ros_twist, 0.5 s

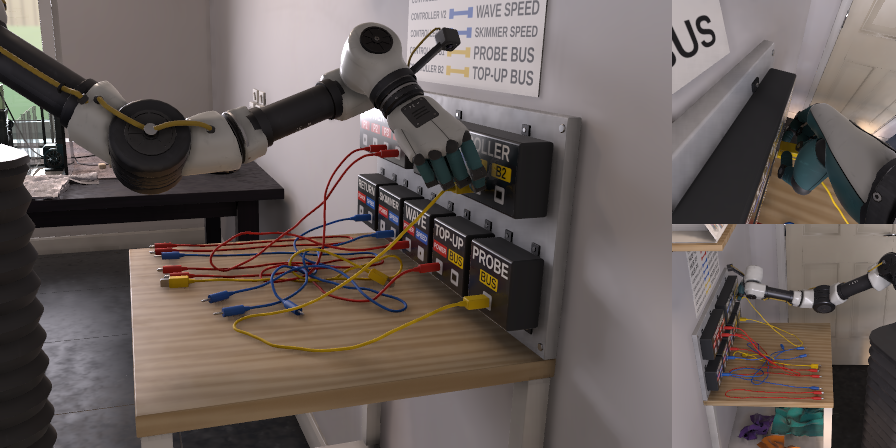R 477 -684 190, 40 -26 -88, -52 -86 1, 3, tips 11 35 106, 18 60 109, 6 45 63, -10 43 56, -22 42 51. Base. Camera -252 -1156 373, 69 68 -26, 70 -71 1

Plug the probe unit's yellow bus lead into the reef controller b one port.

twist: {linear: {x: -0.012, y: 0.004, z: -0.006}, angular: {x: 0.00, y: 0.00, z: 0.00}}
gripper: {position: 0.000}
thumb: {thumb_x: 0.000, thumb_y: 0.000, thumb_z: 0.000}
index: {index_x: 0.000, index_y: 0.000, index_z: 0.000}
middle: {middle_x: 0.000, middle_y: 0.000, middle_z: 0.000}
ring: {ring_x: 0.000, ring_y: 0.000, ring_z: 0.000}
little: {little_x: 0.000, little_y: 0.000, little_z: 0.000}
cmd_vel: {linear: {x: 0.001, y: 0.000}, angular: {z: 0.001}}
